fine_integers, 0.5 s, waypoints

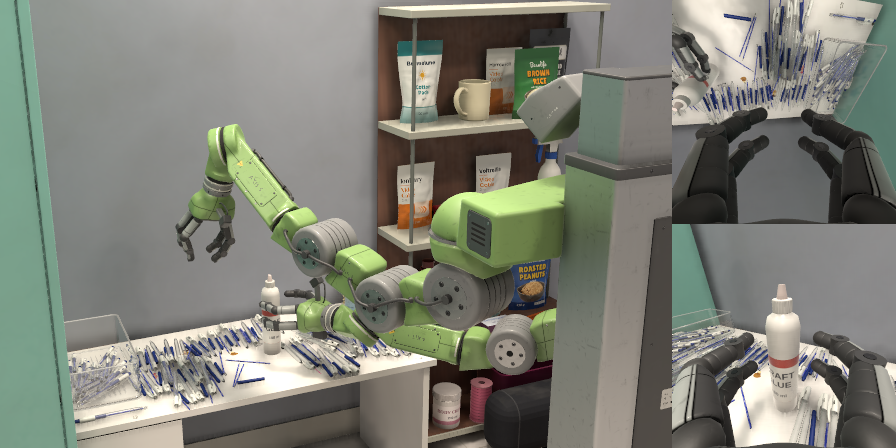R 690 320 117, 88 47 -9, 47 -88 0, 65, tips 19 -41 147, 18 41 147, -18 41 147, -18 -41 146. L 682 492 278, 27 20 -94, -7 98 19, 37, tips 18 26 147, 18 -26 147, -18 -25 147, -18 26 146. Camera -1031 901 867, 88 -37 -29, -39 -92 -1
69020,31972,11708,-20410,-5155,-18628,6538,1888,-4065,14658,1842,4072,14657,-1842,4062,14664,-1842,-4082,14623,68177,49153,27839,-580,28441,2812,3686,1804,2637,14676,1842,-2650,14677,-1842,-2547,14650,-1842,2568,14634

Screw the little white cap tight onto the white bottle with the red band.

62941,28501,13410,-20401,-5140,-18644,6572,1886,-4084,14658,1842,4132,14648,-1842,4099,14666,-1842,-4172,14623,68173,49150,27849,-581,28438,2817,3683,1800,2620,14673,1842,-2668,14711,-1842,-2567,14655,-1842,2600,14642
